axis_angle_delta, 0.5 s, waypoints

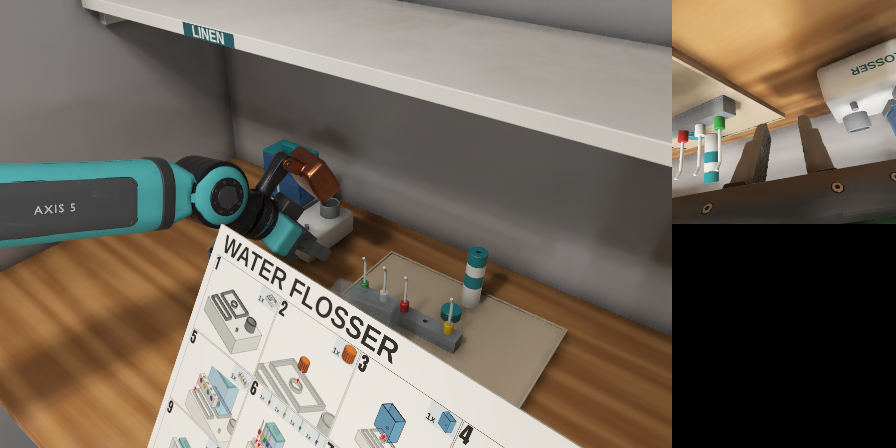R 624 -108 938, 69 -21 -69, 29 96 0, 30. Camera 92 -566 1456, 65 51 -56, 62 -79 0

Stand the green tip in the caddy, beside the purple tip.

position: -0.5 -4.6 0.2; rotation: -0.10 -0.13 -0.99 35.0
